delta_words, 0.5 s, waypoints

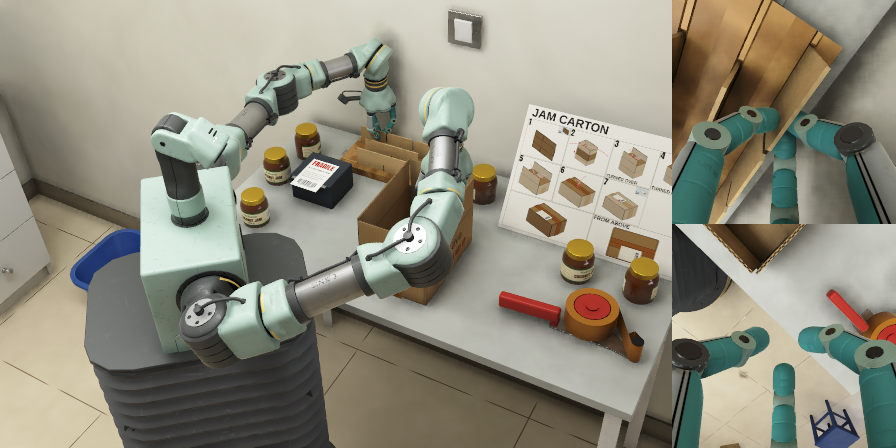R 140 1065 1266, 3 99 10, 97 0 -24, 26, tips 0 -21 146, 18 11 146, -18 10 147. L 24 1315 1886, 2 100 5, -49 -3 87, 4, tips 0 9 148, 10 -6 148, -8 -4 148. Base. Camera 1380, -5 65 75, 100 7 0

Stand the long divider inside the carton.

R left 4 away 7 open 1t500500500i500500500m500500500 L up 34 near 2 open 41t500469475i460523460m538521461 B500500500
